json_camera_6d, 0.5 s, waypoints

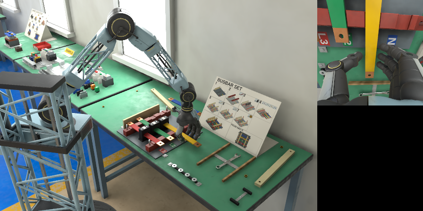R 152 167 1755, 5 83 55, 76 -39 52, 43, tips 0 -34 175, 30 34 178, 0 32 178, -30 32 178. Base. Camera 1066, -4 -87 -49
{"arm": {"position": [0.152, 0.167, 1.755], "rotation": [-0.650, -0.394, 0.649, 0.758, -0.389, 0.523], "gripper": 0.043, "thumb": [0.000, -0.034, 0.175], "index": [0.030, 0.034, 0.178], "middle": [0.000, 0.032, 0.178], "ring": [-0.030, 0.032, 0.178]}, "base": [0.000, 0.000, 0.000]}

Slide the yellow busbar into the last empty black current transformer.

{"arm": {"position": [0.154, 0.169, 1.754], "rotation": [-0.651, -0.398, 0.647, 0.758, -0.391, 0.522], "gripper": 0.043, "thumb": [0.000, -0.034, 0.175], "index": [0.030, 0.033, 0.178], "middle": [0.000, 0.032, 0.178], "ring": [-0.030, 0.032, 0.177]}, "base": [0.000, 0.000, 0.000]}
